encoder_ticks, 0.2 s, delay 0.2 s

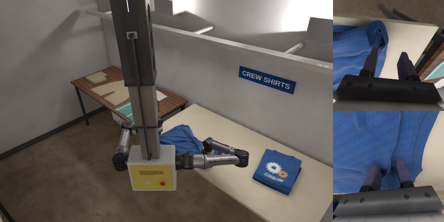R joints 47 85 -65 128 76 -77 -94, 347 -400 33, 2 3 -100, -67 -74 -4, 36. L joints 92 8 -108 64 86 -77 11, 657 52 66, 18 16 -97, 70 67 24, 44. Torso joints 253. Base. Camera -1154 -232 1529, 83 8 -55, 5 -100 -7
2581,3012,1312,3509,2915,1177,982,36,3094,2144,817,2774,3023,1173,2174,44,253,0,0,2048

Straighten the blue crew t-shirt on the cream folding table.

2604,3034,1339,3523,2958,1148,970,36,3094,2144,817,2774,3023,1173,2174,44,253,0,0,2048
